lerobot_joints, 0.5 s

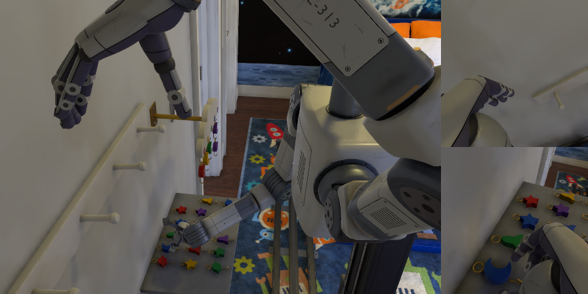R joints 6 13 -30 75 147 78 -35, 491 -283 41, 50 -5 -87, -11 -99 0, 25, tips 15 18 125, 16 74 126, 6 44 74, -10 40 66, -21 39 60. L joints 0 136 43 73 125 -96 15, 413 368 921, 0 0 -100, -100 0 0, 96, tips 15 12 123, 21 -106 124, 4 -106 125, -13 -107 122, -28 -104 102. Torso joints 941. Base. Camera 310 763 1120, 1 -85 -53, -100 -1 0
{"right_j1.pos": 5.5, "right_j2.pos": 13.1, "right_j3.pos": -30.2, "right_j4.pos": 75.0, "right_j5.pos": 147.2, "right_j6.pos": 77.6, "right_j7.pos": -35.4, "right_grip.pos": 26, "right_thumb_x.pos": 15.3, "right_thumb_y.pos": 18.5, "right_thumb_z.pos": 124.5, "right_index_x.pos": 15.6, "right_index_y.pos": 74.3, "right_index_z.pos": 126.0, "right_middle_x.pos": 6.0, "right_middle_y.pos": 43.5, "right_middle_z.pos": 74.1, "right_ring_x.pos": -9.8, "right_ring_y.pos": 39.9, "right_ring_z.pos": 65.7, "right_little_x.pos": -21.1, "right_little_y.pos": 39.3, "right_little_z.pos": 59.7, "left_j1.pos": -0.5, "left_j2.pos": 136.0, "left_j3.pos": 42.7, "left_j4.pos": 72.9, "left_j5.pos": 124.8, "left_j6.pos": -95.6, "left_j7.pos": 15.3, "left_grip.pos": 100, "left_thumb_x.pos": 15.0, "left_thumb_y.pos": 12.0, "left_thumb_z.pos": 123.1, "left_index_x.pos": 21.1, "left_index_y.pos": -105.6, "left_index_z.pos": 124.2, "left_middle_x.pos": 4.0, "left_middle_y.pos": -106.2, "left_middle_z.pos": 125.3, "left_ring_x.pos": -12.6, "left_ring_y.pos": -106.9, "left_ring_z.pos": 121.5, "left_little_x.pos": -28.2, "left_little_y.pos": -104.4, "left_little_z.pos": 102.2, "t1.pos": 940.7, "forward.pos": 0.0, "left.pos": 0.0, "turn_left.pos": 0.0}

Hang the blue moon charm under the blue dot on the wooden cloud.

{"right_j1.pos": 10.3, "right_j2.pos": 10.6, "right_j3.pos": -30.1, "right_j4.pos": 64.1, "right_j5.pos": 146.4, "right_j6.pos": 72.4, "right_j7.pos": -33.1, "right_grip.pos": 13, "right_thumb_x.pos": 15.3, "right_thumb_y.pos": 26.9, "right_thumb_z.pos": 124.5, "right_index_x.pos": 15.6, "right_index_y.pos": 61.7, "right_index_z.pos": 126.0, "right_middle_x.pos": 6.1, "right_middle_y.pos": 43.2, "right_middle_z.pos": 73.9, "right_ring_x.pos": -9.8, "right_ring_y.pos": 39.9, "right_ring_z.pos": 65.8, "right_little_x.pos": -20.9, "right_little_y.pos": 39.3, "right_little_z.pos": 59.7, "left_j1.pos": -0.4, "left_j2.pos": 136.0, "left_j3.pos": 42.7, "left_j4.pos": 73.0, "left_j5.pos": 124.8, "left_j6.pos": -95.6, "left_j7.pos": 15.4, "left_grip.pos": 100, "left_thumb_x.pos": 15.0, "left_thumb_y.pos": 12.0, "left_thumb_z.pos": 123.1, "left_index_x.pos": 21.1, "left_index_y.pos": -105.6, "left_index_z.pos": 124.2, "left_middle_x.pos": 4.0, "left_middle_y.pos": -106.2, "left_middle_z.pos": 125.3, "left_ring_x.pos": -12.6, "left_ring_y.pos": -106.9, "left_ring_z.pos": 121.5, "left_little_x.pos": -28.2, "left_little_y.pos": -104.4, "left_little_z.pos": 102.2, "t1.pos": 940.7, "forward.pos": -0.1, "left.pos": 0.0, "turn_left.pos": 0.0}
